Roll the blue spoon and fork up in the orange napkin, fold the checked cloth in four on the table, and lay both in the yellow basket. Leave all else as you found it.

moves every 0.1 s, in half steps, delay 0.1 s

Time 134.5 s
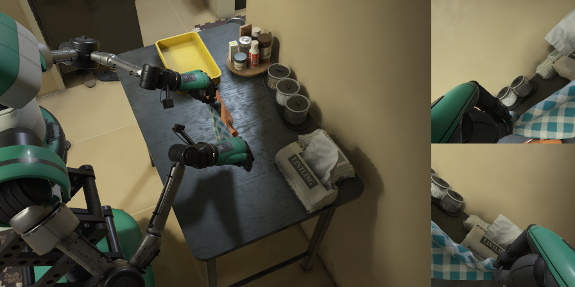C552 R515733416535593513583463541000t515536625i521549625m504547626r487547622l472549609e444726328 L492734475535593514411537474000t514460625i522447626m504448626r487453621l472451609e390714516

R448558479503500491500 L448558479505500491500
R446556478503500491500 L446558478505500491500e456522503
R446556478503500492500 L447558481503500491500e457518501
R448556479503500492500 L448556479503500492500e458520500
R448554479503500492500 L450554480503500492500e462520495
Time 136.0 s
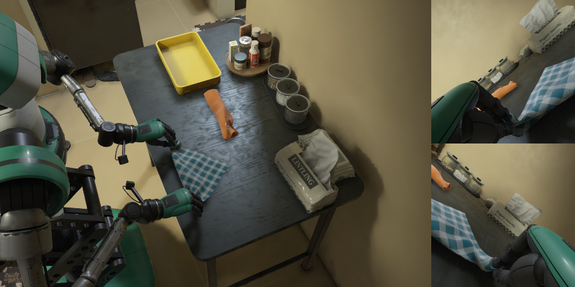C552 R481770403547586518577450539000t515536625i521549625m504547626r487547622l472549609e406729306 L458771462546587518416550477000t514460625i522447626m504448626r487453621l472451609e364728515

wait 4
R500498500m500496497l500501500
Rt501509497i499500500m500504499r499508501l499506501
R500496500t501493499i500514502m500517500r499520502l498517501
Rt501484499i500522501m500521500r500521500l499526500
R500496500t501480499i500524499m500522500r500519499l501521499
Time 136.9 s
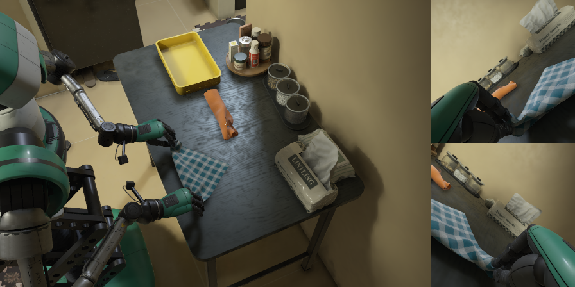C552 R481770403547587517577450539000t514537625i521551626m504552626r487555623l471555610e406729306 L458771461546587518416550477000t514460625i522447626m504448626r487453621l472451609e363728514

R501494498t500486500i500516498r501510498
R502486484498500506500t500495500i500508498r501507499l502505499
R505480470496500511500
R510474465495498513500l500501500
R517472470493496514500
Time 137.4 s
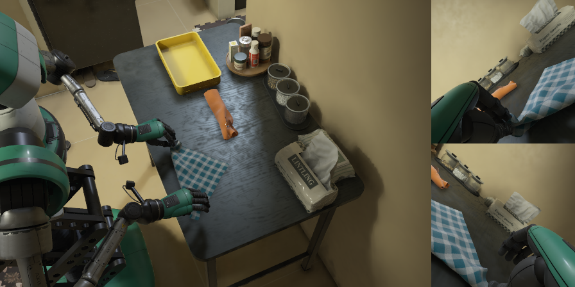C552 R481767399544588516579454540040t515519624i521574625m504574626r488575621l473577609e408725303 L458770462546587518416550477000t514460625i522447626m504448626r487453621l472451609e363728514

R524472485489490519500
R533472502485484522500
R541476511484480522500
R543476516484478522500
R543480522485478522500
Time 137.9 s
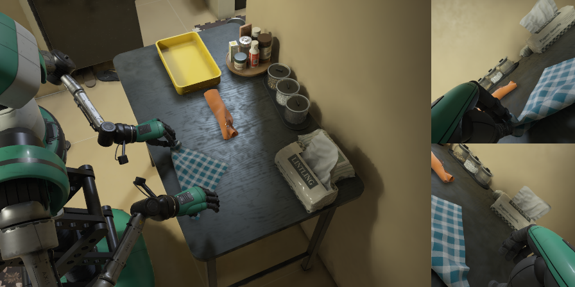C552 R488761396527596510581472552040t515519624i521575625m504574626r488575621l472577609e424713299 L458771462546587518416550477000t514460625i522447626m504448626r487453621l472451609e364728514

R540484530487478523500
R537494543489474519500
R538502554492470516500
R536510560492470516500
R533512557493472514500
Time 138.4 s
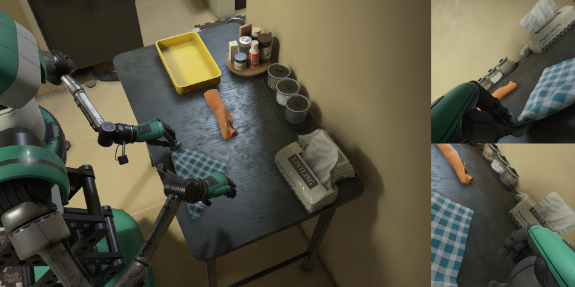C552 R498759405508600502570493571040t515519624i521575625m504574626r488575621l472577609e439716311 L458770461546587518416550477000t514460625i522447626m504448626r487453621l472451609e364728514

R521506537497482509500
hold
R500500500
R498500499501500498500
hold
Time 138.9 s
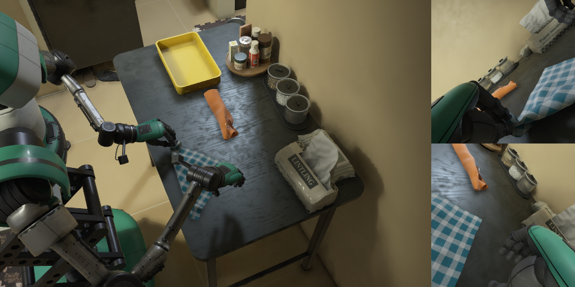C552 R502760413500600500560500580040t515519624i521575625m504574626r488575621l472577609e446719321 L458771461546587518416550477000t514460625i522447626m504448626r487453621l472451609e364728514

hold
hold
hold
R500500506
R507508545500496500500
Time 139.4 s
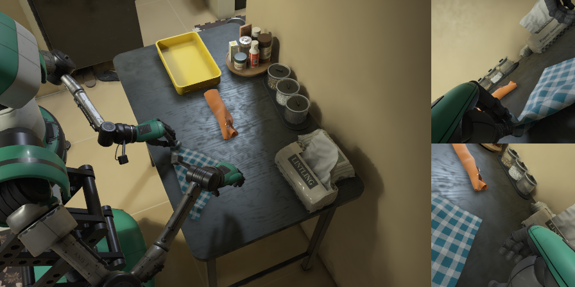C552 R502760413501600500560500580040t515519624i521575625m504574626r488575621l472577609e445719321 L458771461546587518416550477000t514460625i522447626m504448626r487453621l472451609e363728514

R513518588500492500500
R514524614500488500500
R510526612500488500500
R498534589
R486540561501498498500
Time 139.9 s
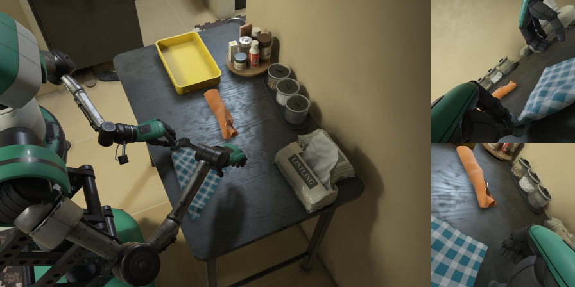C552 R505766436500600500553500585040t515519624i521575625m504574626r488575621l472577609e451724339 L458771462546587518416549477000t514460625i522447626m504448626r487453621l472451609e364728514

R487530531
hold
hold
hold
hold
R499512502
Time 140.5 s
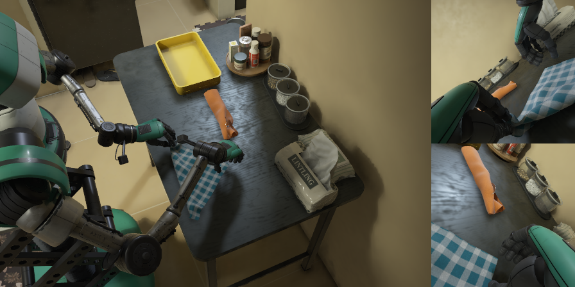C552 R504771441501600500553500585040t515519624i521575625m504574626r488575621l472577609e451727346 L458771461546587518416550477000t514460625i522447626m504448626r487453621l472451609e364728514

R499524502497498501500
R498530499
R501524498
R501516498
R500504500
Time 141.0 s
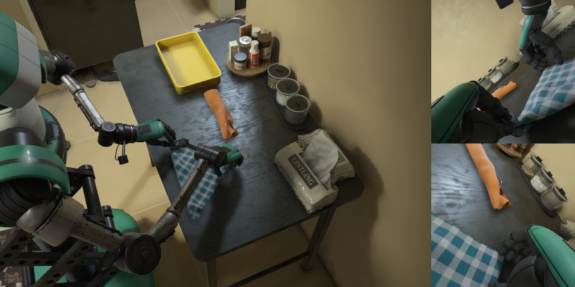C552 R503776441500600499552501585040t515519624i521575625m504574625r488575621l472577609e450728347 L458771462546587518416550477000t514460625i522447626m504448626r487453621l472451609e363728514

hold
Rt499500500
Rt500503500i500498500m500497500r500498500l500498500
R499502497t500505500i500496500m500495500r500496500l500495500
R498502495m500494500r500496500
R498500495t500505500i500496500m500494500r500496500l500495500
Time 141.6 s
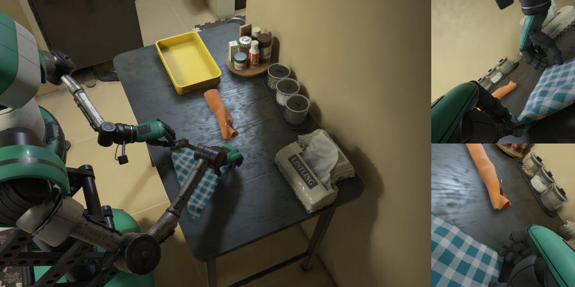C552 R503776441500600499552501585037t515520624i521573625m504572626r488574621l472575609e450728347 L458771461546587518416550477000t514460625i522447626m504448626r487453621l472451609e364728514

R498502495t500505500i500496500m500494500r500496500l500495500
R498502495t500505500i500496500m500494500r500496500l500495500
R498502495t500505500i500496500m500494500r500496500l500495500
R498502495t500505500i500496500m500494500r500496500l500494500
R498502495t500505500i500496501m500494500r500496500l500494500
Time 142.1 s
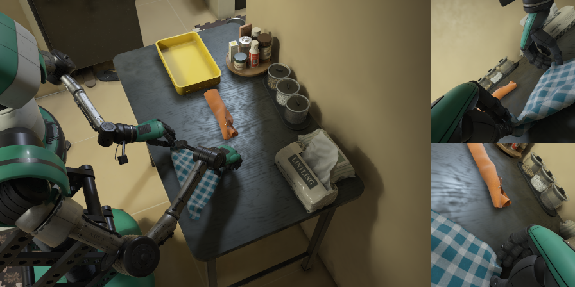C552 R502776440500600499552501585024t515526625i521567625m504563626r488567621l472567609e450728346 L458770461546587518416550477000t514460625i522447626m504448626r487453621l472451609e364728514

R498502495t500505500i500496501m500494500r500496500l500494500
R498502495t500505500i500495500m500494500r500496500l501494500
R496502494t500506500i500493500m500494500r500496500l501494500
R496502492t500506499i500493499m500494499r500496500l500494500
Rt500506500i500493500m500494500r500496500l500494500
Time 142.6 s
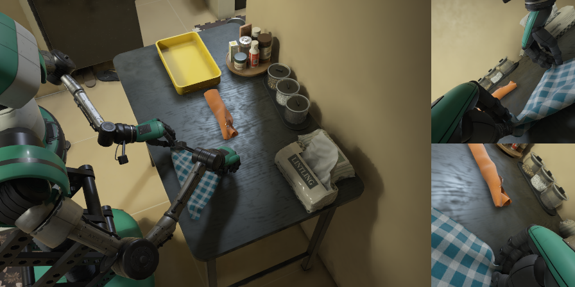C552 R502776439500600499552501585007t515533625i521559626m504553626r488561621l473557609e449728345 L458770461546587518416550477000t514460625i522447626m504448626r487453621l472451609e363728514

R498502495t500506500i500493500m500495500r500496500l500494500
R498502495i500494500r500496500l500495500
R496502494t500506499i500492498r500496500
Rt499507499r500496500
R497500497t500507499i499496498r500496500
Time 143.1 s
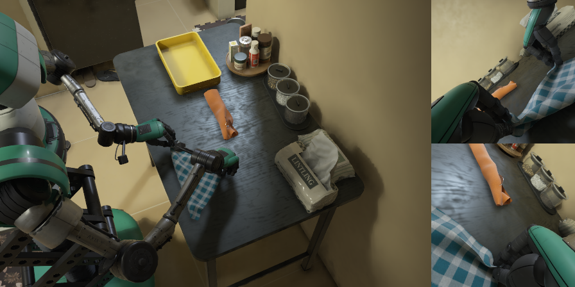C552 R501776438500600499552501585000t515539625i522553626m504547626r488555621l472549610e449728343 L458771462546587518416550477000t514460625i522447626m504448626r487453621l472451609e363728514

R495482496t500505498i499495498m500499499r500493500
R492462493t501510496i499491497m501497498
R488450491501500498500t502515494i499488496m501496498
R486448491t502517494i498488496m501496498
R488450493502500501500
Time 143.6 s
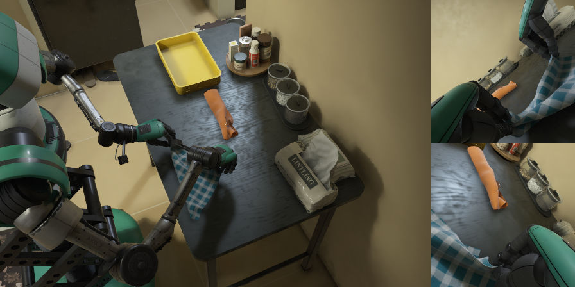C552 R499769436501600499552500585000t515540625i522552626m504546625r488547621l472549610e449727341 L458771461546587518416550477000t514460625i522447626m504448626r487453621l472451609e364728514

R489452494
R493470495
R497488497500500500500
hold
R500500500
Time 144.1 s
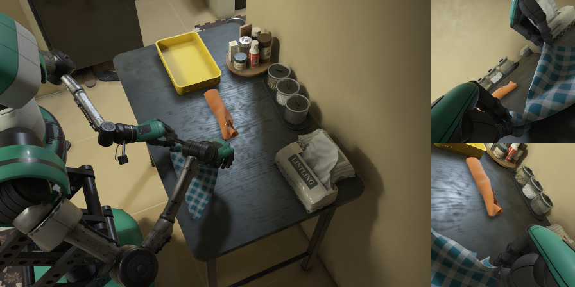C552 R497761435501600500552500585000t514541625i520552626m505545625r488547621l472549610e450725338 L458771462546587518416550477000t514460625i522447626m504448626r487453621l472451609e363728514

hold
R500496500500502500500 L503496499
R505478491501506496500 L515474499
R508456484503512492500e505486481 L530448498497500503500
R512446479505516491500 L537434497496500505500
R512446479505516491500 L540432495498500506500
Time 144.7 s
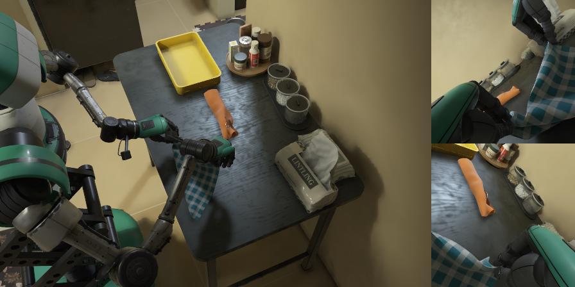C552 R498756433503600501556498583000t514541625i520552626m505545625r488547621l472549610e450724336 L461766461546587518416549477000t514460625i522447626m504448626r487453621l472451609e366727515

R511446476505516493500 L540434495498500506500e546492497
R513446477505516493500 L540434495498500506500e550490497
R515448478505516491500 L542436500498500506500e550488497
R519448477503516491500 L545438504498500506500e549488494
R522450474505518491500 L549442507495498507500e550484492
